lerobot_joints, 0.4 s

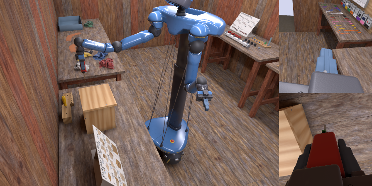R joints 24 68 44 0 -112 2, 683 -481 412, 0 0 -100, -43 -90 0, 46. L joints 48 -3 141 2 -63 -1, 405 561 443, 67 69 -27, 72 -70 0, 0. Torso joints 752. Base. Camera 1413 987 1300, -56 -58 -60, -73 69 2
{"right_j1.pos": 23.7, "right_j2.pos": 67.6, "right_j3.pos": 44.4, "right_j4.pos": -0.2, "right_j5.pos": -111.9, "right_j6.pos": 1.8, "right_grip.pos": 49, "left_j1.pos": 47.6, "left_j2.pos": -2.9, "left_j3.pos": 140.9, "left_j4.pos": 2.0, "left_j5.pos": -63.4, "left_j6.pos": -1.3, "left_grip.pos": 0, "t1.pos": 751.5, "forward.pos": 0.0, "left.pos": 0.0, "turn_left.pos": 0.0}

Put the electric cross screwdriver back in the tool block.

{"right_j1.pos": 23.6, "right_j2.pos": 68.0, "right_j3.pos": 43.4, "right_j4.pos": -0.2, "right_j5.pos": -111.4, "right_j6.pos": 1.9, "right_grip.pos": 39, "left_j1.pos": 47.4, "left_j2.pos": -2.8, "left_j3.pos": 140.5, "left_j4.pos": 1.7, "left_j5.pos": -63.3, "left_j6.pos": -1.2, "left_grip.pos": 0, "t1.pos": 751.6, "forward.pos": 15.9, "left.pos": 3.8, "turn_left.pos": 0.0}
